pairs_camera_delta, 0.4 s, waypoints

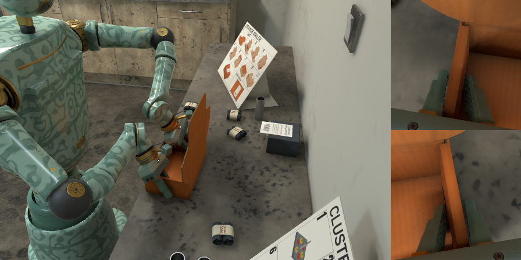R -81 193 994, 49 85 21, -25 37 -90, 25. L -10 66 1169, 59 64 50, -26 73 -63, 23. Base. Camera 758, -2 -81 -58

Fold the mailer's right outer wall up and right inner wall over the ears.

R: position x=-4 y=-13 z=-8 rotation rx=+4.2 ry=-0.4 rz=+3.0 grip=+14 | L: position x=-5 y=-10 z=-5 rotation rx=-1.7 ry=-3.3 rz=+3.7 grip=+16
